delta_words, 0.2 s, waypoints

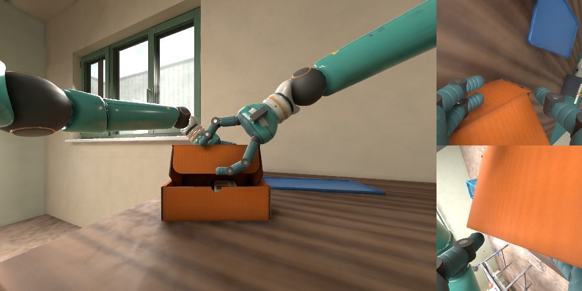R -9 19 316, -80 59 7, 55 78 -31, 60, tips 0 -39 145, 12 38 146, -12 38 147. L 43 75 475, 71 71 2, 71 -71 0, 60, tips 0 39 145, 12 -38 146, -12 -38 147. Base. Head 0 0. Camera 159, 0 0 100, 100 0 0

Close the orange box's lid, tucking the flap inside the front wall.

R left 6 down 12 away 1 tipnear 2 cw 3 tipright 9 open 2t500500500i500503500m500500500 L right 0 tipaway 0 open 1t500500500i500500500m500501500 B500500500
